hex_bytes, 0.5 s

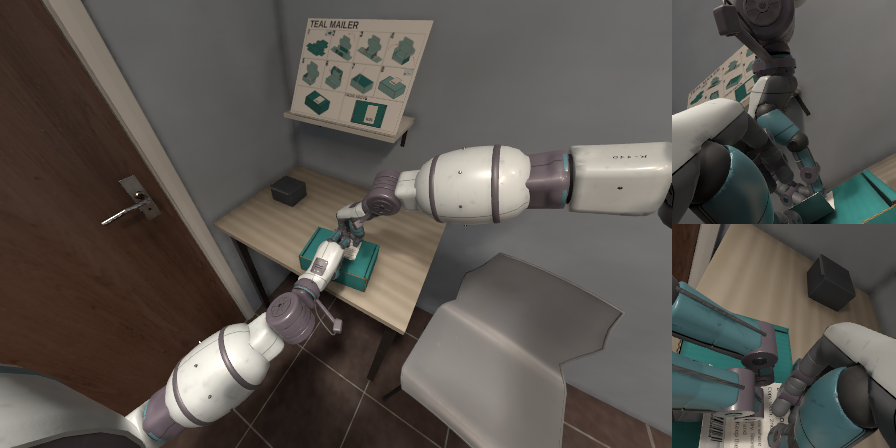R 55 548 498, 11 99 -5, -64 11 76, 8, tips 22 44 153, 29 73 155, 6 72 154. L 17 530 430, 31 61 73, -24 79 -57, 30, tips 21 -34 152, 30 -84 154, 6 -84 154. Base. Head 18 44. Camera 1426, 0 69 72, 100 0 0

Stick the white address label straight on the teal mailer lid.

800800800800800800E2E8008008008128088098008008007FC7E782D7C6811811B45807829806800800800800800800800800800800800
